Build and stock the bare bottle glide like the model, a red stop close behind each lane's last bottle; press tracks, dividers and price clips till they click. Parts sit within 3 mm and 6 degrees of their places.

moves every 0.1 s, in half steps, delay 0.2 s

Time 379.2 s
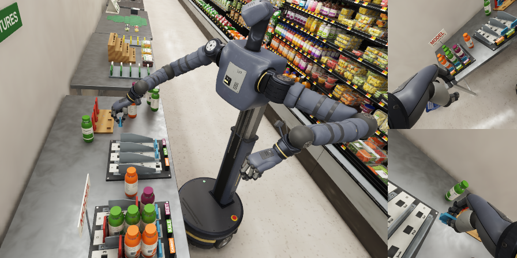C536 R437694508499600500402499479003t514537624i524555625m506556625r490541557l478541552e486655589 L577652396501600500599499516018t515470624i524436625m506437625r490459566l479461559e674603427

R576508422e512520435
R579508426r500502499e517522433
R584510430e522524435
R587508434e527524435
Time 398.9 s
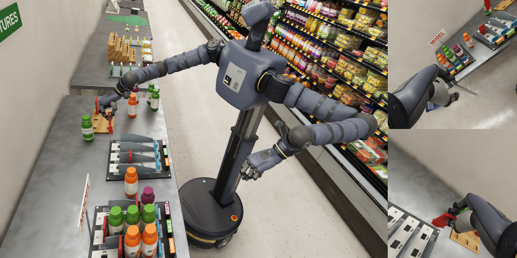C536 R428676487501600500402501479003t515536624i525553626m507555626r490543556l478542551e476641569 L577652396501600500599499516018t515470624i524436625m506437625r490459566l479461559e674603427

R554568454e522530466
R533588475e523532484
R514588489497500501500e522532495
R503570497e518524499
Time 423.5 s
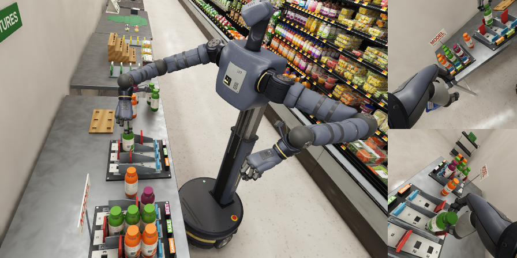C536 R451683478500600500518500402031t514522624i524568625m507569626r490543555l478542551e474640574 L577652396501600500599499516018t515470624i524436625m506437625r490459566l479461559e674603427

R497516501
R498508499
R499506502
hold
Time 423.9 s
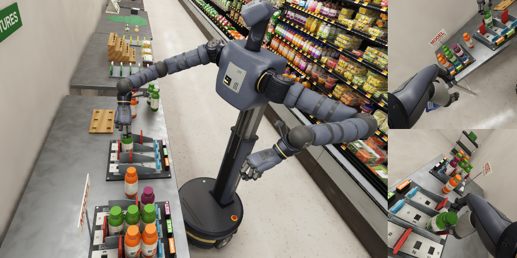C536 R450688478500600500518500402031t514522624i524568625m507569625r490543555l478542551e475641573 L577652396501600500599499516018t515470624i524436625m506437625r490459566l479461559e674603427

hold
hold
R500500500t503523494i498489497m499488495
Rt501508499i499496499m500496499
Rt500499500i500501500m500501500
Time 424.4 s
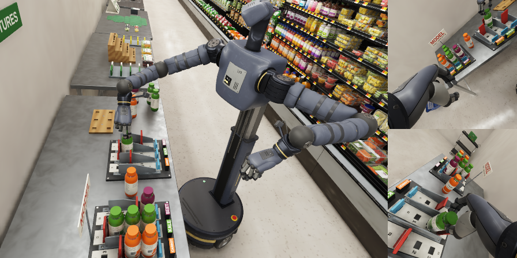C536 R450688478500600500518499402031t514522624i524568625m506569625r490543555l478542551e475642573 L577652396501600500599499516018t515470624i524436625m506437625r490459566l479461559e674603427

Rt500498500i500502500m500502500
Rt500498500i500503500m500503500
Rt500497500i500504500m500504500
Rt500490500i500512500m500512500r500498504l500498504
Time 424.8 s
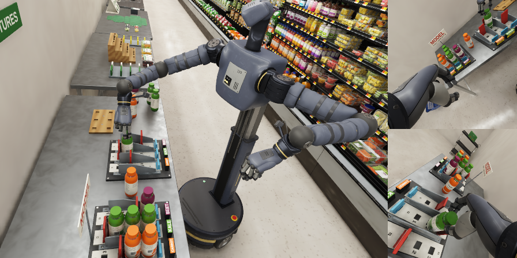C536 R450688478500600500518500402037t514519624i524571625m506571626r490543555l478542551e475642573 L577652396501600500599499516018t515470624i524436625m506437625r490459566l479461559e674603427

R499494502t501490500i500513500m500512500r500496505l500499503
R500474500i500509500r500499505l501498506
R499452506r500499503
R496450538500498500500l500500503
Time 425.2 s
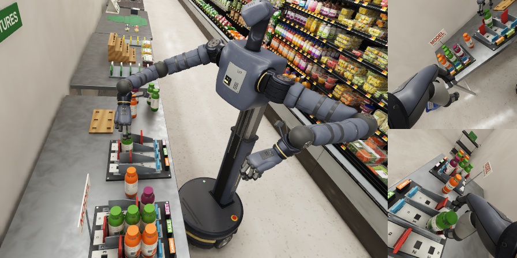C536 R450686478500600500518500402059t515510624i524583625m506584626r490540560l478540554e475641573 L577652396501600500599499516018t515470624i524436625m506437625r490459566l479461559e674603427

R491462575500496500500r500500502l500500502
R486484599500496500500t500501500r500500502l500500502
R486496605500496500500t500501500r500500502
R487504606r500500502
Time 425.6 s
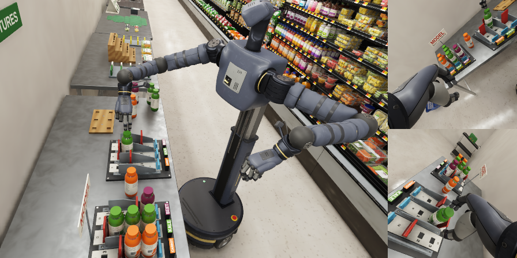C536 R448678491500600499520500402061t515509624i524584625m506584626r490541563l478539558e474638585 L577652395501600501599499516018t515470624i524436625m506437625r490459566l479461559e674603427

R486504604501496498500r500500502l501500501
R485502603r500500502e519476581
R484502605500498500500
R484500605500498500500
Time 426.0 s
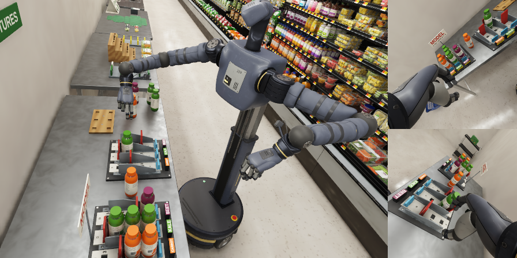C536 R445678514500600500522500402060t515509624i524584625m506584626r490540565l479539560e478635603 L577652396501600501599499516018t515470624i524436625m506437625r490459566l479461559e674603427

R485500607
R484500605503498499500
R484502605
R485502603500498500500
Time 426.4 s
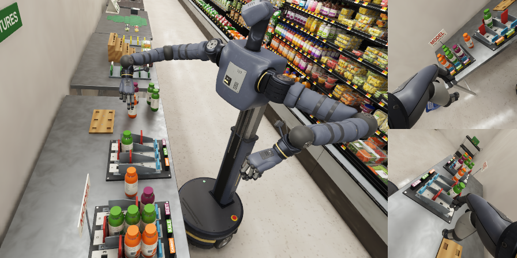C536 R442678536500600500523500403060t515509624i524584625m506584626r490540566l479539560e484629619 L577652396501600500599499516018t515470624i524436625m506437625r490459566l479461559e674603427

R486500605500496500500
R486502605
R486506604500496500500
R489514594500496500500
